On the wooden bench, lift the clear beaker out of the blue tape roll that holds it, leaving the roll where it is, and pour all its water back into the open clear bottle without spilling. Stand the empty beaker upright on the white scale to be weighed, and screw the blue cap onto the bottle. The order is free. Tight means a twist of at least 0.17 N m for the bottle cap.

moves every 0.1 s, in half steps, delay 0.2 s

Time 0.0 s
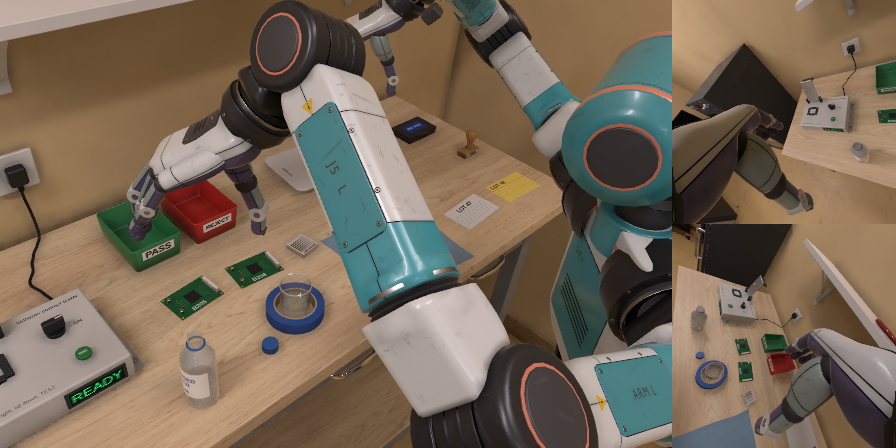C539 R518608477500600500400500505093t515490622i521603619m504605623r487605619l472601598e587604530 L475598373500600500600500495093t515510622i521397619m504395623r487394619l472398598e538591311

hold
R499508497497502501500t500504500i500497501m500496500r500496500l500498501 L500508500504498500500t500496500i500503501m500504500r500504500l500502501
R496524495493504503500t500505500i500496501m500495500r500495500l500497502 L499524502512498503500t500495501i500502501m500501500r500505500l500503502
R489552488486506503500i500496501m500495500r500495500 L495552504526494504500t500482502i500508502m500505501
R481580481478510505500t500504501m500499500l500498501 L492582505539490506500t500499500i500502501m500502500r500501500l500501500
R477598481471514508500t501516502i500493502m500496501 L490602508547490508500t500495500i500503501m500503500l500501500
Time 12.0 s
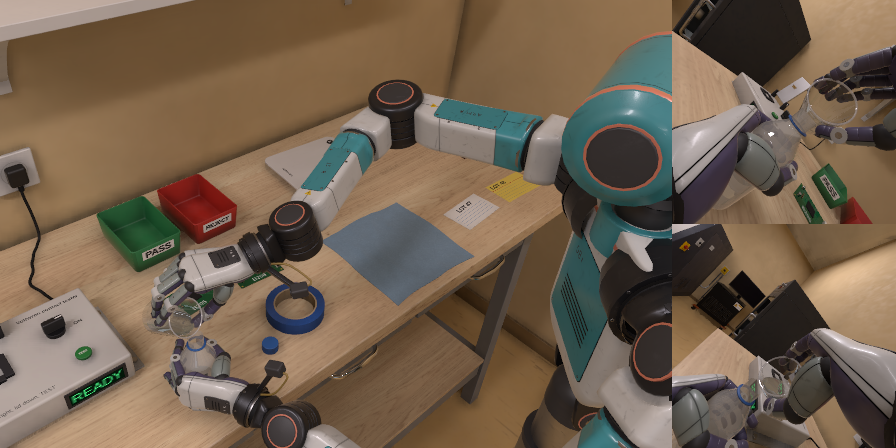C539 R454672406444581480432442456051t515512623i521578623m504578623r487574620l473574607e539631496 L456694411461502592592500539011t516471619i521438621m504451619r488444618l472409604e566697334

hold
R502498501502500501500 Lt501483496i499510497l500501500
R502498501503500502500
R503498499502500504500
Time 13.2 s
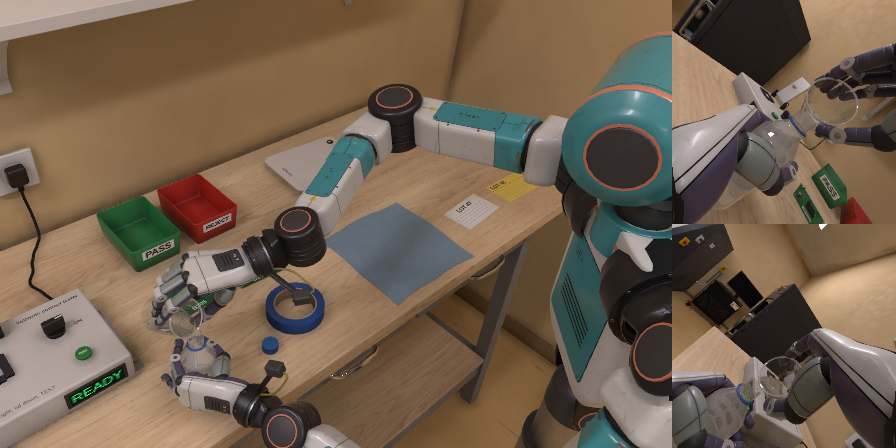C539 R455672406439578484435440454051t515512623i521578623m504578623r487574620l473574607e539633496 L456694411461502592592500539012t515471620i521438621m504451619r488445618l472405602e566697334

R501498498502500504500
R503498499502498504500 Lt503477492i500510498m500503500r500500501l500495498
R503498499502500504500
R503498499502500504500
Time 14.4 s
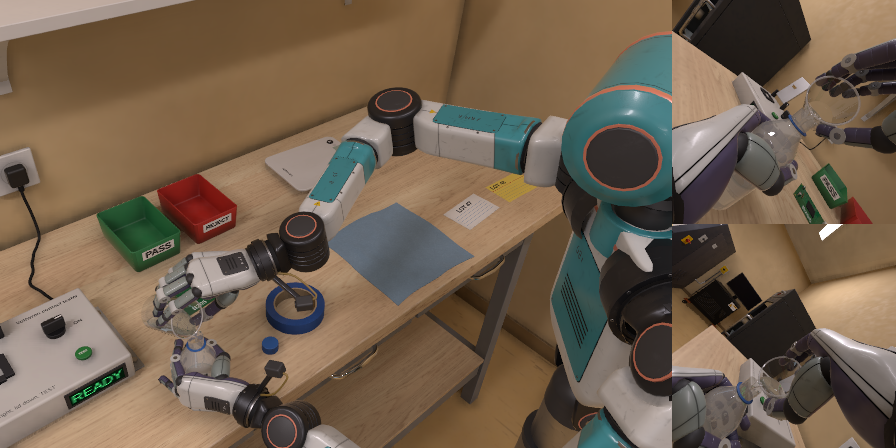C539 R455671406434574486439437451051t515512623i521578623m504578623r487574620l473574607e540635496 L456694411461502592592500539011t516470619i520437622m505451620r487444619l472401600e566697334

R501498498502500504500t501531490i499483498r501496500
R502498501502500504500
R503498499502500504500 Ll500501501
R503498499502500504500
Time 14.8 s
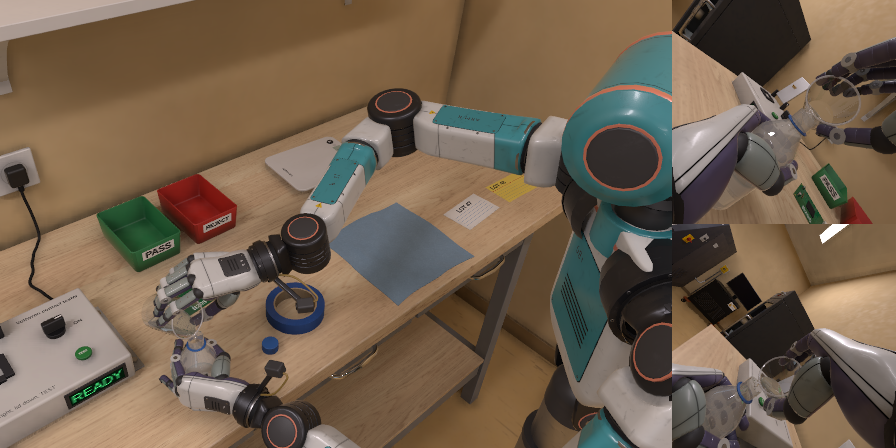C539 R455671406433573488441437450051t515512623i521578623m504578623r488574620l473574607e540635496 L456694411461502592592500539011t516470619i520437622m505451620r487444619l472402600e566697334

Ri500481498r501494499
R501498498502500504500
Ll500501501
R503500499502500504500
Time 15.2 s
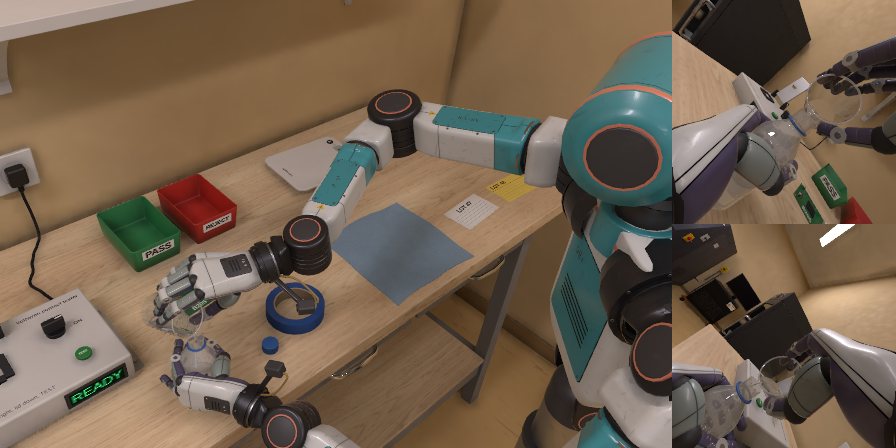C539 R455671406431571489442436449051t515513623i521579623m504579623r488575620l473574607e540636496 L456694411461502592592500539011t516470619i520437622m505451620r487444619l472403601e566697334

R503500499502500504500
R503498499502500504500
R503498499502500504500 Ll500501501
R503498499502500504500
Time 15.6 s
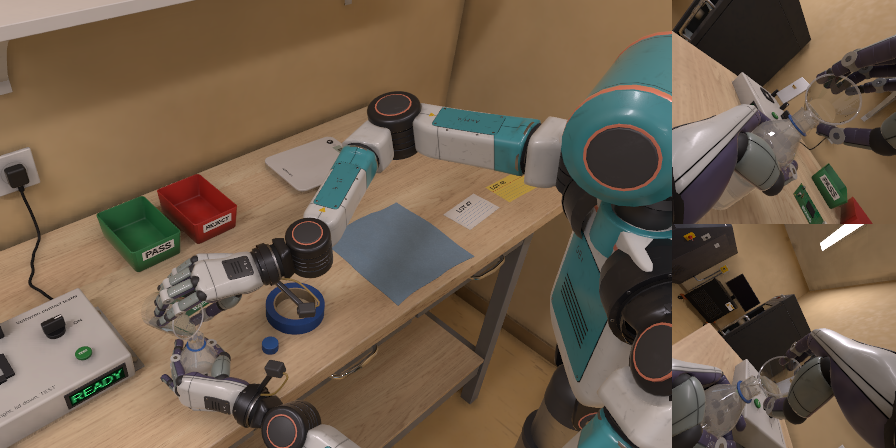C539 R455671406429570490444436448051t515513623i521579623m505579623r488575620l473574607e540636496 L456694411461502592592500539011t516470619i520437622m505451620r487444619l472404602e566698334

R501498498502500504500
R501498498502500504500 Ll501501501
R503498499502500504500
R503498499502500504500
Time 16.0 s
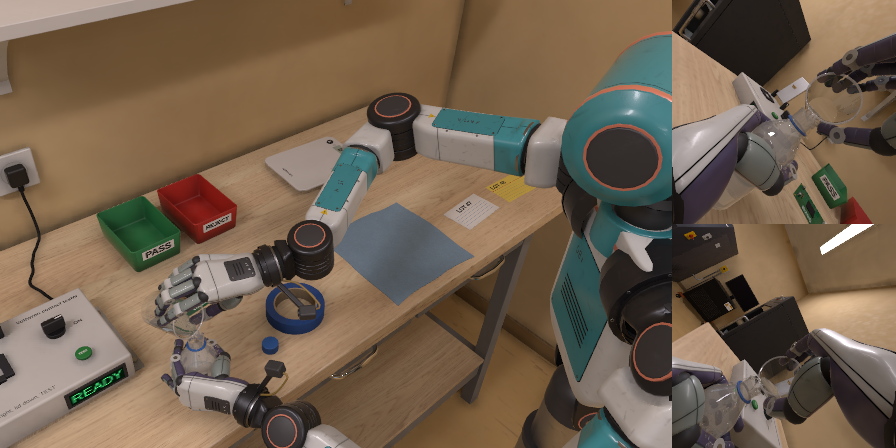C539 R455671405427568491446435446051t515513623i521579623m505579623r488575620l473574607e540637495 L456694411461502592592500539011t516470619i520437622m505451620r487444619l471405602e566697334

R503500499504500505500e498496499
R503500499504500505500 Ll500501501
R503498499502500504500
R503498499502500504500
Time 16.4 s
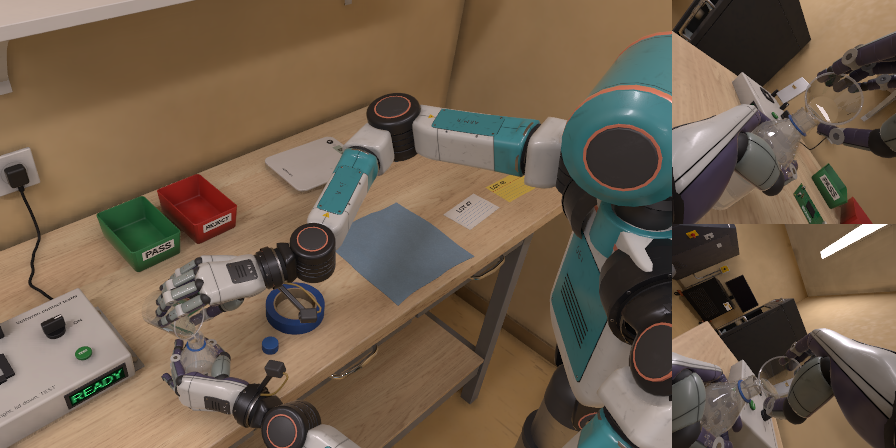C539 R456671405425565493448435445051t515513623i521579623m505579623r488575620l473574607e540637495 L456694411461502592592500539011t516470619i520437622m505451620r487444619l472406602e566698334

R501498498504500505500
R501498498504500505500 Ll500501501
R503500499503500507500
R503500499503500507500
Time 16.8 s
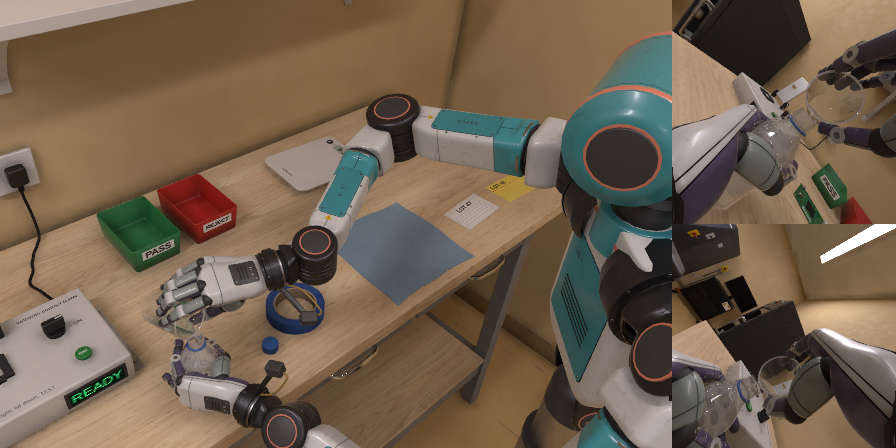C539 R456670405423563494450434443051t515513623i521579623m505579623r488575620l473574607e539637495 L456694411461502592592500539011t516470619i520437622m505451620r487444619l472407603e566698334

R503500499504500505500
R504498498504500505500 Ll500501501
R504498498504500505500
R503500499504500505500
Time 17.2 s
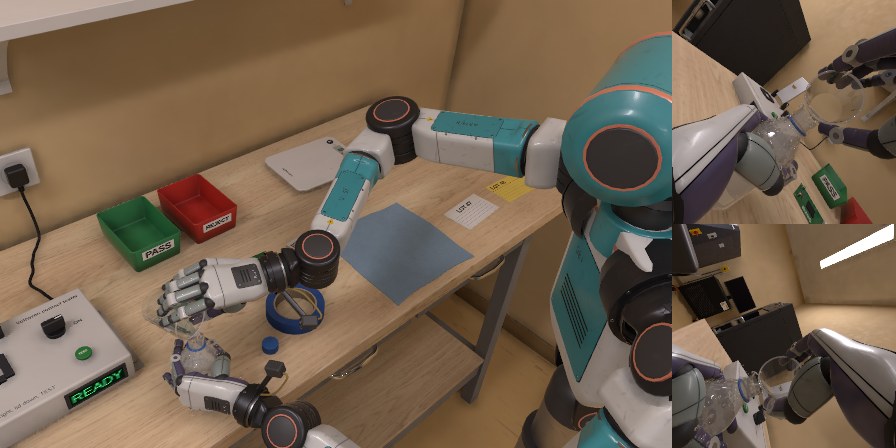C539 R456670405420560496453434442051t515513623i521579623m505579623r488575620l473574607e539639495 L456694411461502592592500539011t516470619i520437622m505451620r487444619l472408603e566698334

R502500501502500504500
Ll501502501
hold
hold
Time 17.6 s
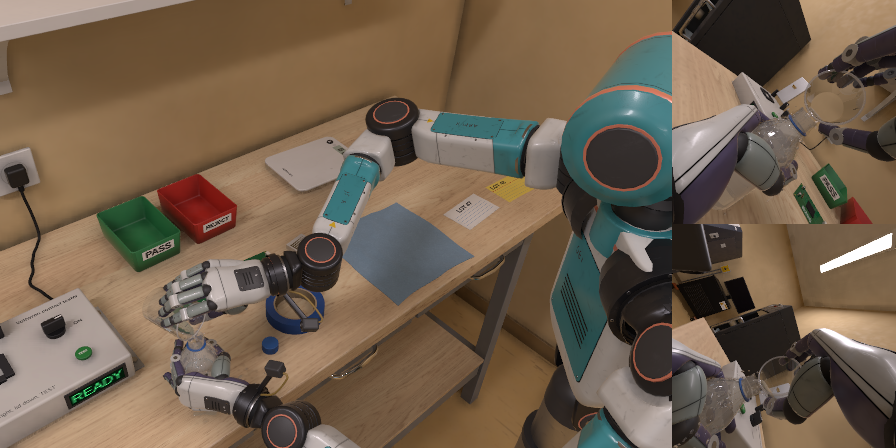C539 R456670405418557497455434440051t515513623i521579623m505579623r488575620l473574607e539639495 L456694411461502592592500539011t516470619i520437622m505451620r487444619l472409604e566698334

hold
hold
Ll500502500
hold
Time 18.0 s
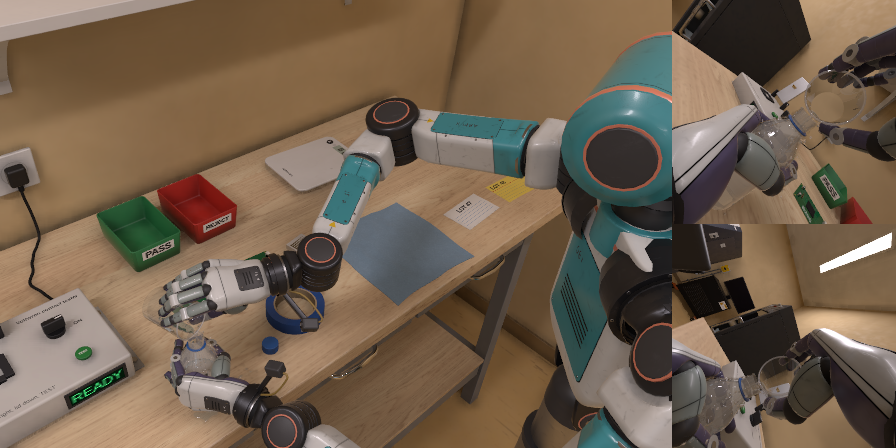C539 R456670405418557497455433440051t515513623i521579623m505579623r488575620l473574607e540639495 L456694411461502592592500539011t516470619i520437622m505451620r487444619l472411604e566698334

Ll500499500
Ll500495499
hold
Ll501500500
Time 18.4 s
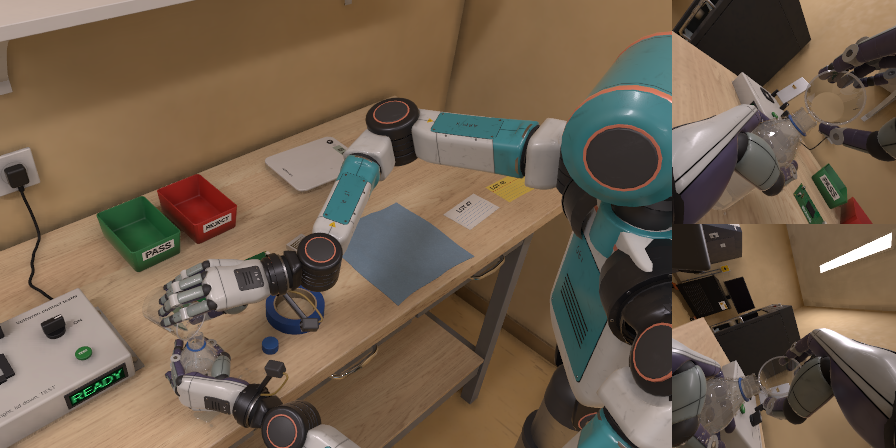C539 R456670405418557497455433440051t515513623i521579623m505579623r488575620l473574607e540639495 L456694411461502592592500539011t516470619i520437622m505451620r487444619l472411604e566698334

hold
hold
hold
hold
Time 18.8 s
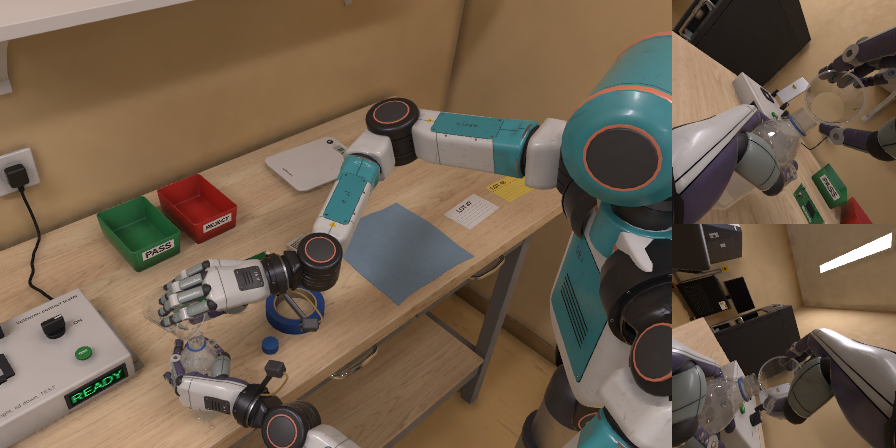C539 R456670405418557497455433440051t515513623i521579623m505579623r488575620l473574607e540639495 L456694411461502592592500539011t516470619i520437622m505451620r487444619l472410604e566698334

R501498498501500503500 Ll500501501
R503498499502500504500
R503498499502500504500
R503498499503500507500
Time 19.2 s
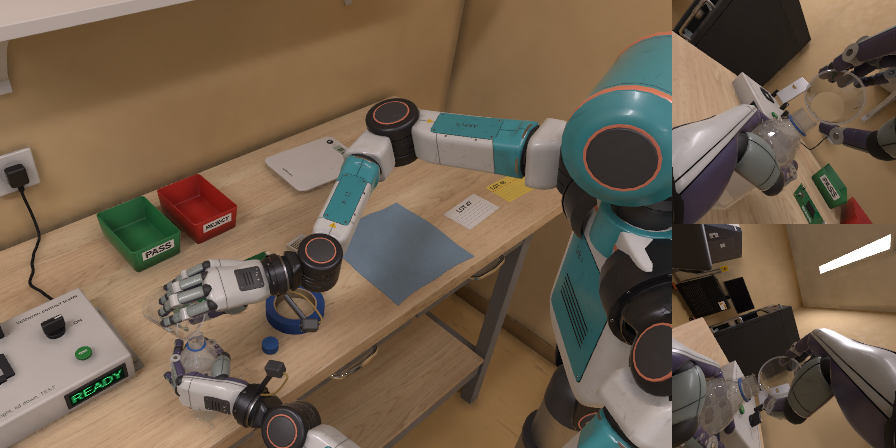C539 R456670405418557497456433440051t515513623i521579623m505579623r488575620l473574607e540640495 L456694411461502592592500539011t516470619i520437622m505451620r487444619l472410604e566698334

R504500498503500507500
R504500498503500507500
R504498498505500508500 Ll500502501
R504498498506500509500
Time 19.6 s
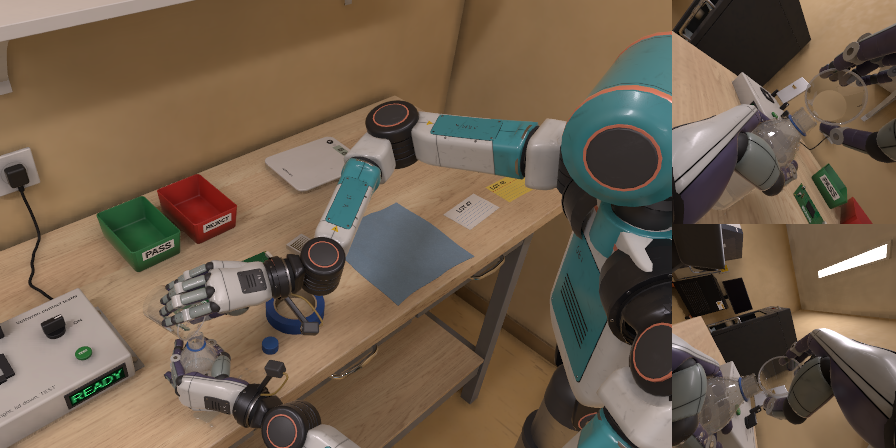C539 R457670404415553499459433438051t515513623i521579623m505579623r488575620l473574607e540641494 L456694411461502592592500539011t516470619i520437622m505451620r487444619l472411604e566698334

R505498496508500510500
R508498495509500513500e498500496
R508498495508500514500
R504498498507500511500
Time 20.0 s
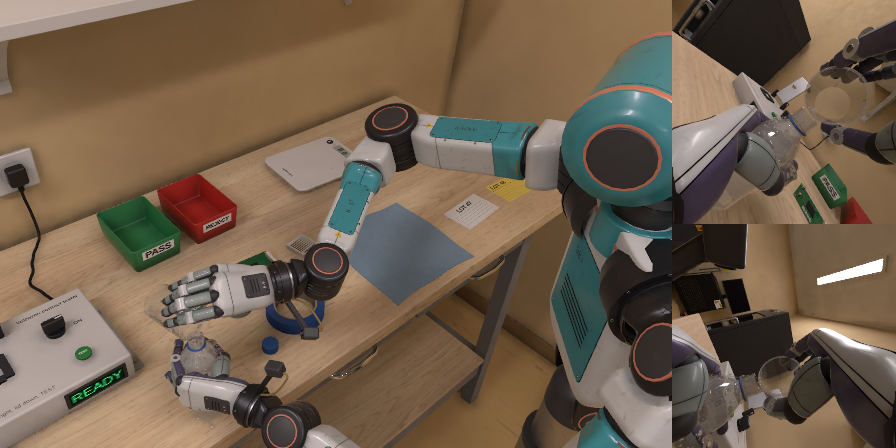C539 R458670404412547501464433435051t515513623i521579623m505579623r488575620l473574607e540642494 L456694411461502592592500539011t516470619i520437622m505451620r487444619l472412605e566698334

R504500498508500510500
R503498499505500508500
hold
R499498502498500496500
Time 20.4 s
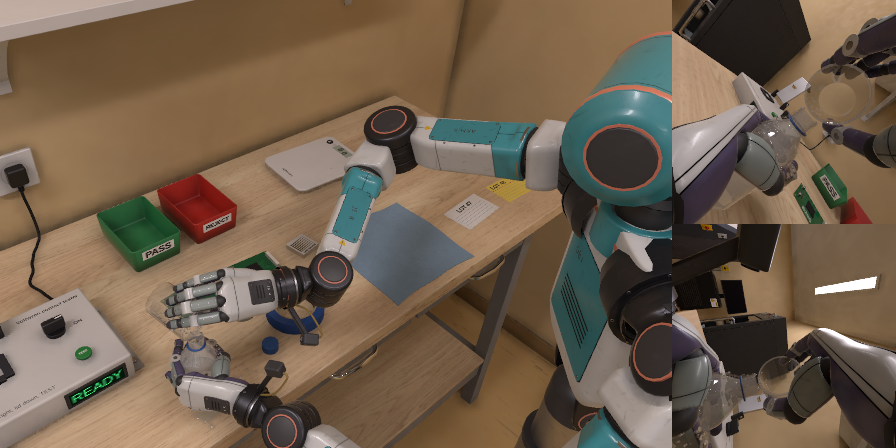C539 R458669403408539504470434431051t515513623i521579623m505579623r488575620l473574607e539643493 L456694411461502592592500539011t516470619i520437622m505451620r487444619l472412605e566698334

R497496501495500490500
R493496503487500480500
R490496508479500470500
R485494512474500462500e500468512
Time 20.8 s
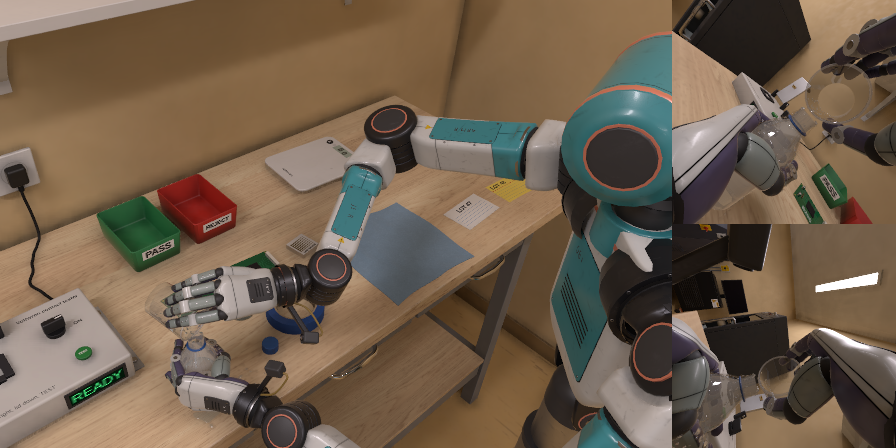C539 R458669404410544502466434433051t515513623i521579623m505579623r488575620l473574607e539642493 L456694411461502592592500539011t516470619i520437622m505451620r487444619l472412605e566698334

R483492513473500457500
R479492515471500456500
R478494517469500455500
R477496521469500455500
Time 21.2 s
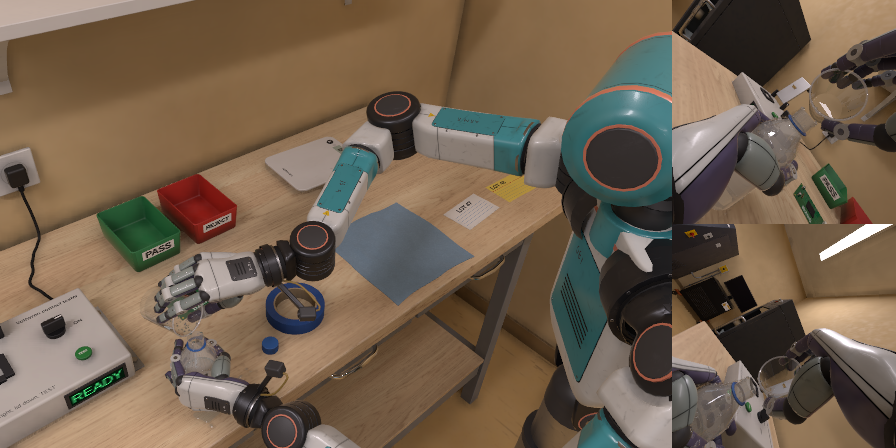C539 R455669406427568491446435447051t515513623i521579623m505579623r488575620l473574607e539636495 L456694411461502592592500539011t516470619i520437622m505451620r487444619l472412605e566698334

R482496529470502458500e504452512
R499500551473510469500
R514504575475518480500
R529512596477524488500t500531490r499495499
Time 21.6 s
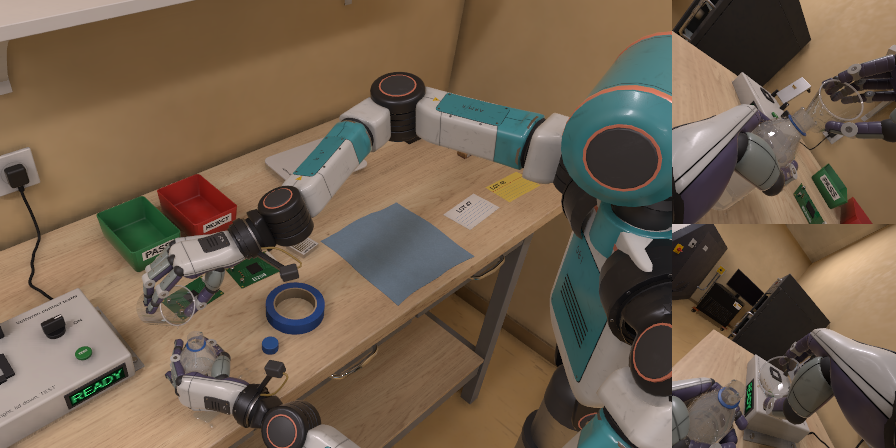C539 R451669411451584474426445462051t515513623i521579623m505579623r488575620l473574607e540628497 L456694411461502592592500539011t516470619i520437622m505451620r487444619l472412605e566698334

R536512608480528494500e568530571
R538514612482530495500e573524567
R538512612482532495500e577520562
R538514612482532498500e580518557
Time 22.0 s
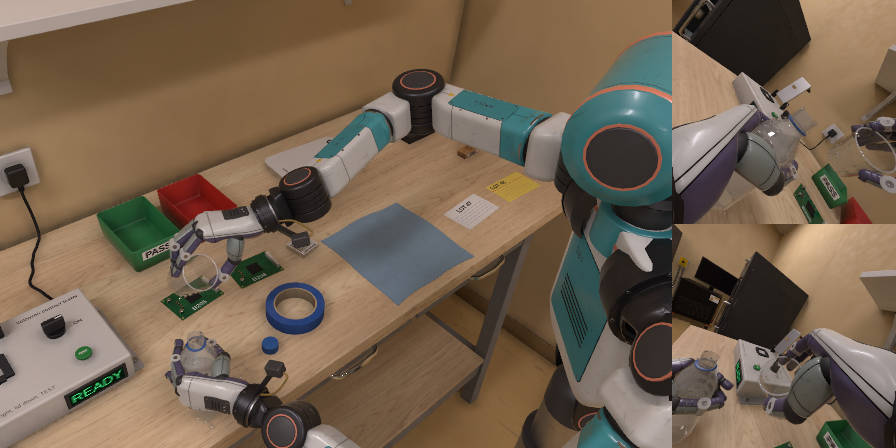C539 R458671432453583469416447486051t515513623i521579623m504579623r487574620l473574607e551632511 L456694411461502592592500539011t516470619i520437622m505451620r487444619l472412605e566698334

R539512610482530498500
R539512610482530495500
R539514610482530495500
R538514612481530497500
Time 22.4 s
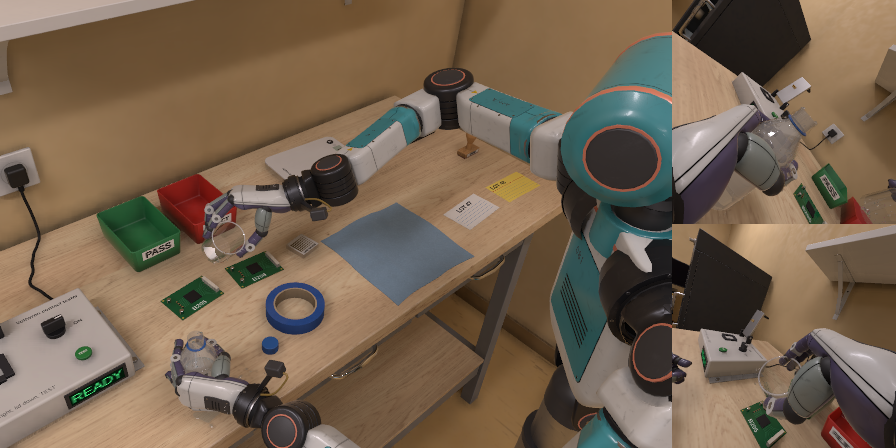C539 R466674457447579469415449514051t515513623i521579623m504579623r487574620l473574607e569636524 L456694411461502592592500539011t516470619i520437622m505451620r487444619l472412605e566698334

R538512612481530497500e573488527
R539512610482530495500e568478524
R539512610482530495500
R539514610481530497500
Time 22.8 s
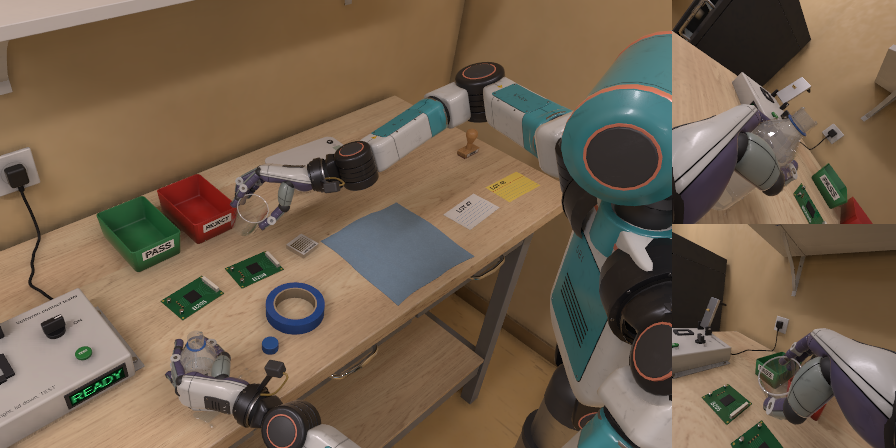C539 R474677482443576470420456541051t515513623i521579623m504579623r487574620l473574607e586635531 L456694411461502592592500539011t516470619i520437622m505451620r487444619l472412605e566697334

R539514610481530497500
R539512610482530495500
R538512612482532495500
R538512612482532495500
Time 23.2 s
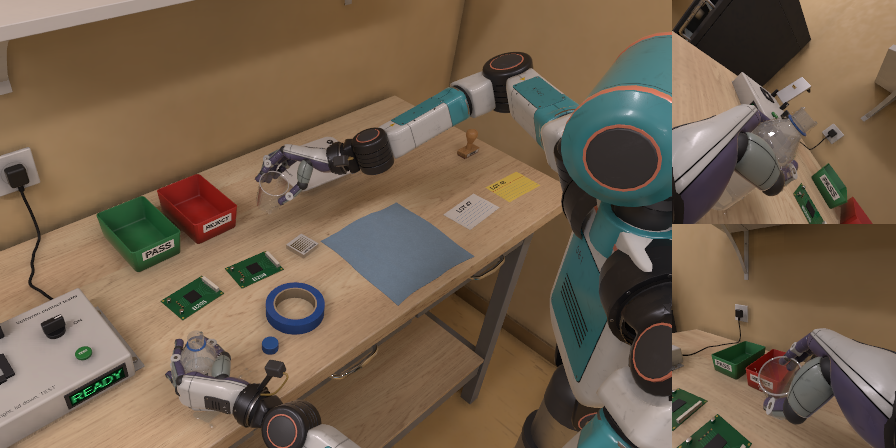C539 R483680507438574473431466564051t515513623i521579623m504579623r487574620l473574607e600631535 L456694411461502592592500539011t516470619i520437622m505451620r487444619l472412605e566698334

R539512610482530495500
R539512610482530495500
R539512610482530498500
R539512610482532498500
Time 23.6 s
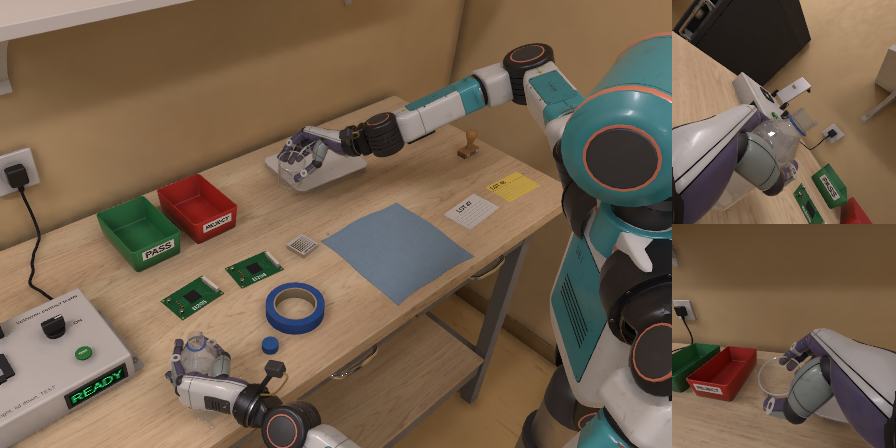C539 R491683532435572477448479583051t515513623i521579623m504579623r487574620l473574607e610626536 L456694411461502592592500539011t516470619i520437622m505451620r487444619l472412605e566698334

R538514609482532495500
R536516601482528495500
R532518591486524496500
R523528564490518496500
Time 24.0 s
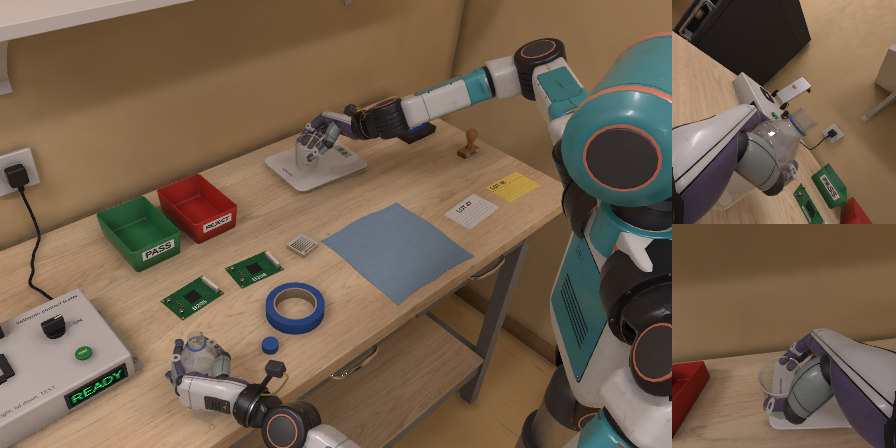C539 R499686556432571482468493595051t515513623i521579623m504579623r487574620l473574607e615623536 L456694411461502592592500539011t516470619i520437622m505451620r487444619l472412605e566698334

R514536535494510498500
R506534513t499531490i500481497m500487497r501495499
R501526503500502500500
R500516500
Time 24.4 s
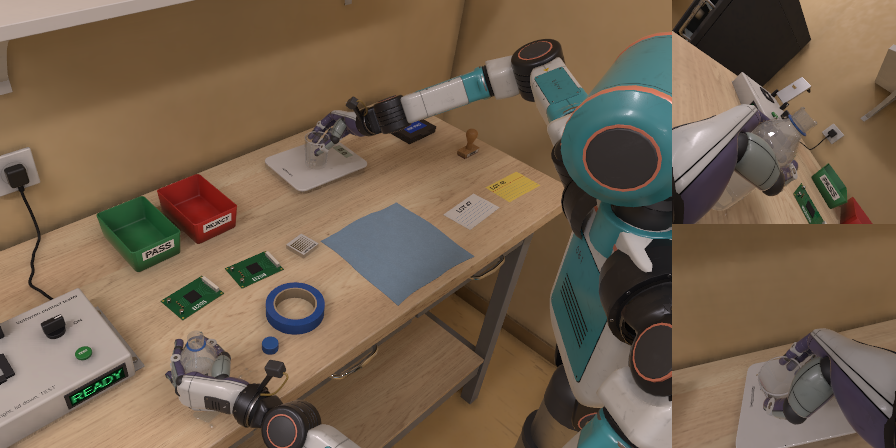C539 R504693569431571485479500598051t515513623i521579623m504579623r487574620l473574607e614624536 L456694411461502592592500539011t516470619i520437622m505451620r487444619l472412605e566698334

R501508498
hold
R501502498
hold
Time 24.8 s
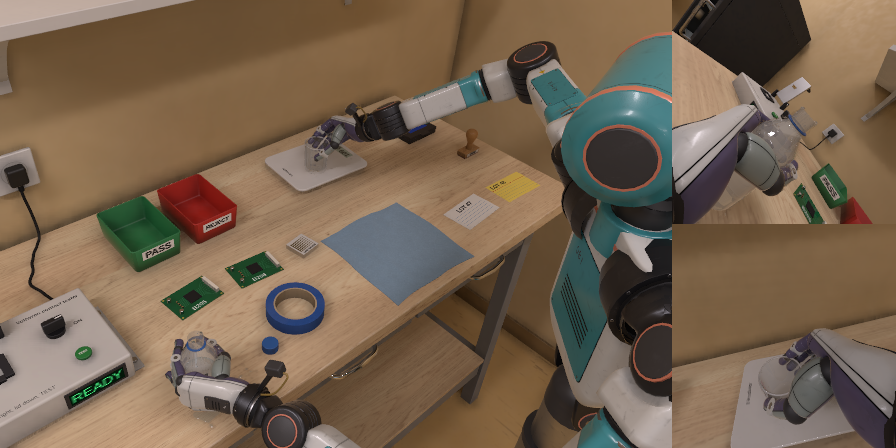C539 R504696569431571485480500598051t515513623i522578623m504579623r488575620l473574607e613625536 L456694411461502592592500539011t516470619i520437622m505451620r487444619l472412605e566698334

Lt502477492l501502500
hold
Ll501500500
Ll500496499
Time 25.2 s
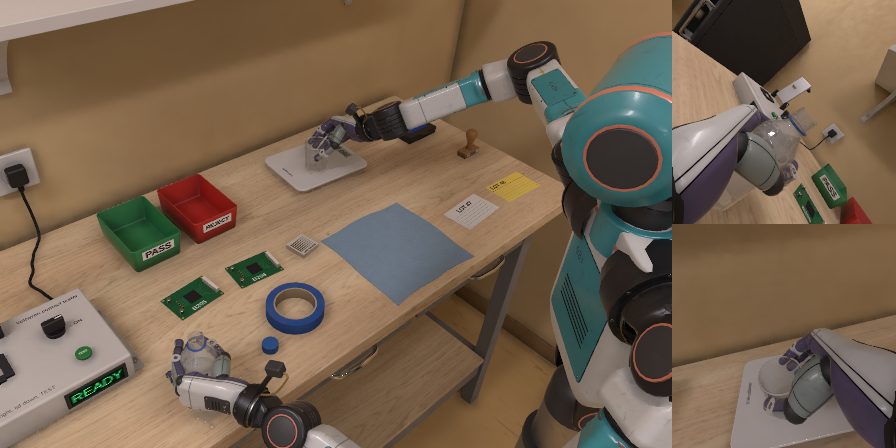C539 R504696569431571485480500598051t515513623i522578623m504579623r488575620l473574607e613625536 L456694411461502592592500539011t516470619i520437622m505451620r487444619l472414605e566698334

hold
Ll500499500
hold
hold
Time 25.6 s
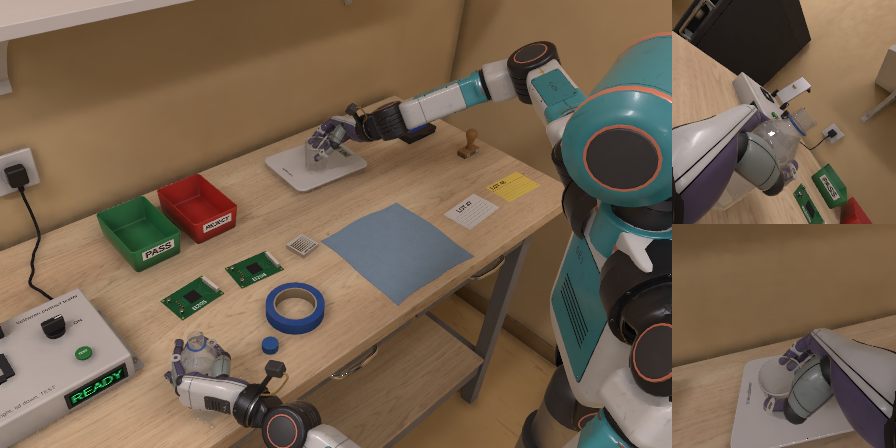C539 R504696569431571485480500598051t515513623i522578623m504579623r488575620l473574607e613625536 L456694411461502592592500539011t516470619i520437622m505451620r487444619l472411604e566698334

hold
R500498500 Ll500502500
hold
Ll500499500
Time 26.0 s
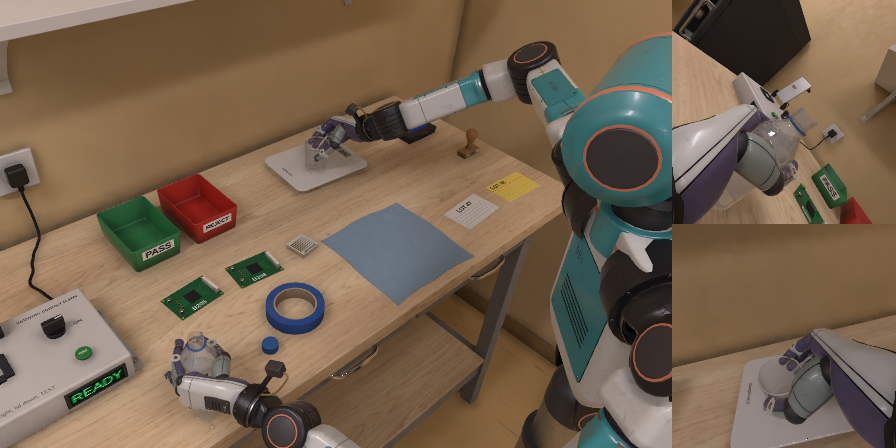C539 R504696569431571485480500598051t515513623i522578623m504579623r488575620l473574607e613625536 L456694411461502592592500539011t516470619i520437622m505451620r487444619l472411604e566698334

Ll500495499
R500500500t500526493i499485498m500490497r501497500
Rt500510498i500495499m500496499r500499500 Ll501500500
Rt500499500i501500500m500501500r499500500
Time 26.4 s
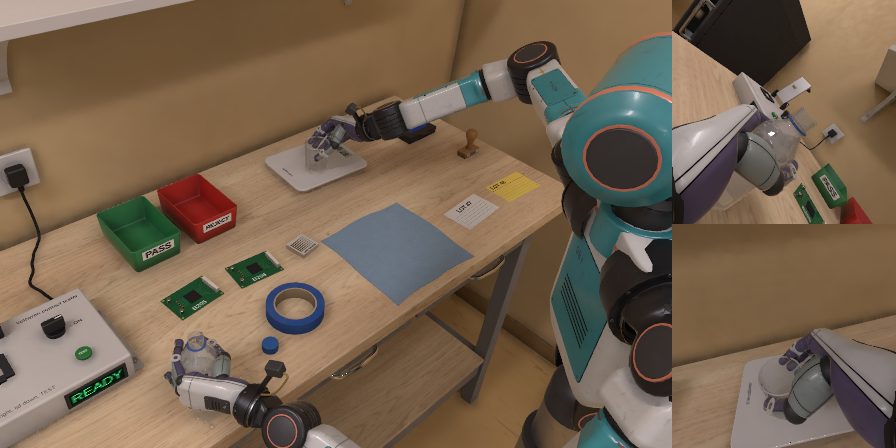C539 R504696569431571485480500598051t515513623i522578623m504579623r488575620l473574607e613625536 L456694411461502592592500539011t516470619i520437622m505451620r487444619l472409604e566698334

Ri501500500r500501500l500501500
Rt499499500i500500501l500502500
Ri499500500m500501500r500501500l500502500
Rt499498499i499502500m500503500r500503500l500503500
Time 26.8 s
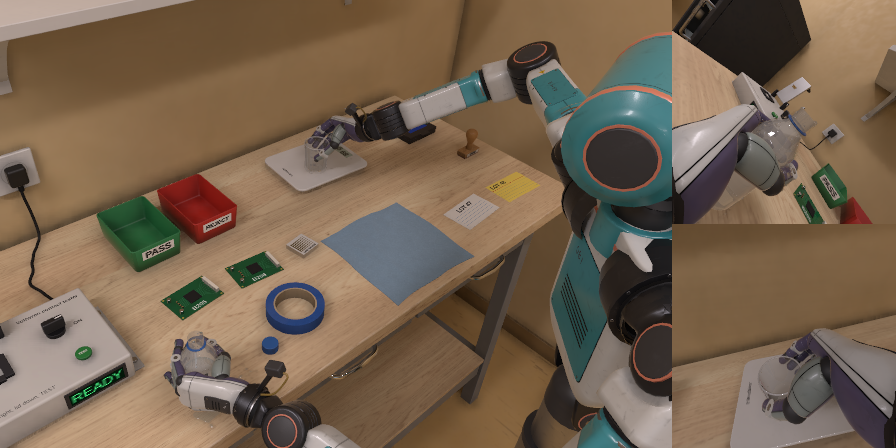C539 R504696569431571485480500598055t516510623i522580623m504580623r488576620l473575607e612625536 L456694411461502592592500539011t516470619i520437622m505451620r487444619l472410604e566698334

Rt499494499i500506500m500506500r500508500l500507499 Ll500501501
Rt500493499i500508500m500509500r500512499l500510498
Rt500494499i500510499m500510500r500513499l500510497
Rt500498500i500506499l500508497
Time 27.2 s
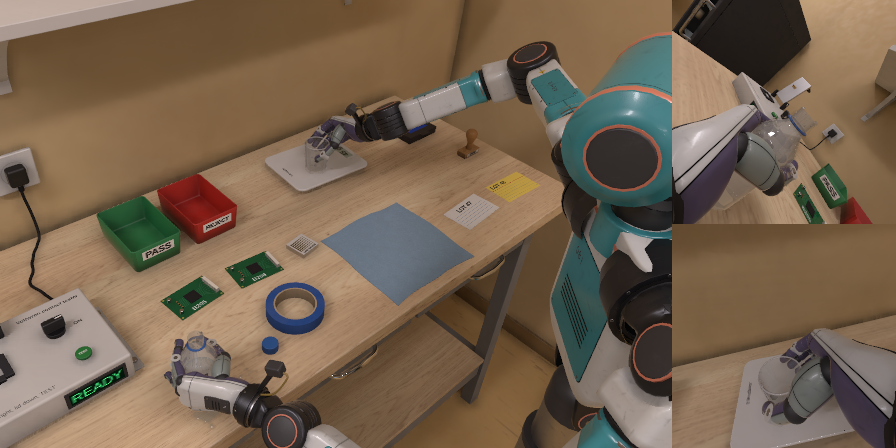C539 R503696569431571485480500598064t515506622i522585623m504585623r488582620l473581607e612625536 L456694411461502592592500539011t516470619i520437622m505451620r487444619l472411604e566698334

Ri500502500m500502500r500504500l500506498
Rt500501500 Ll500502500
R504496500
R509490501 Ll500499500
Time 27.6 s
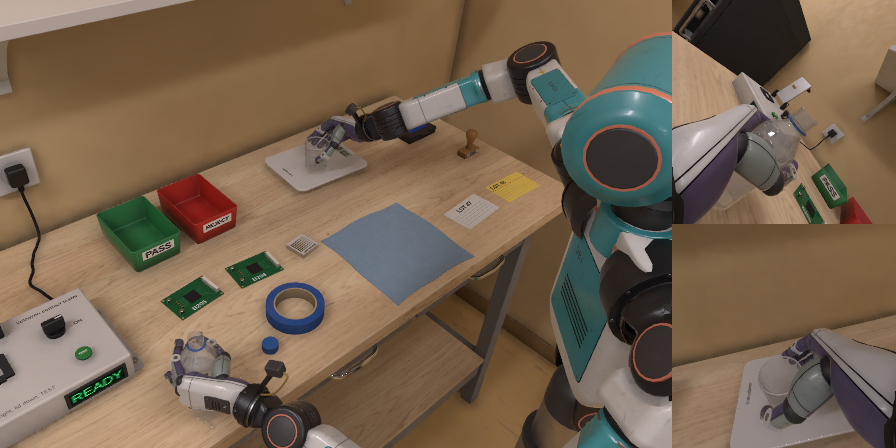C539 R503696569431571485480500598074t515503622i522592622m504593623r488592619l473591604e612625536 L456694411461502592592500539011t516470619i520437622m505451620r487444619l472411604e566698334

R521474501 Ll500495499
R528460504
R535452505 Ll501500500
R533452504
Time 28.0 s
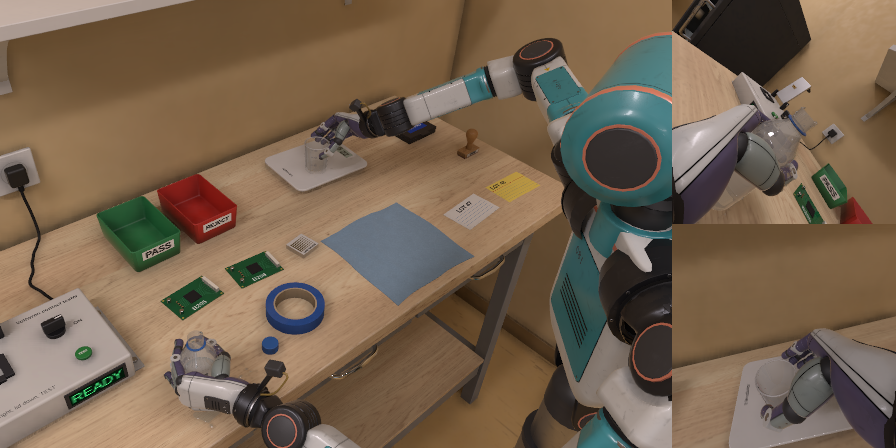C539 R507692569431571486480500598073t515503622i522591622m504592623r488592619l473592603e615624536 L456694411461502592592500539011t516470619i520437622m505451620r487444619l472409604e566698334

R527462503
R518474502
R509488501
hold
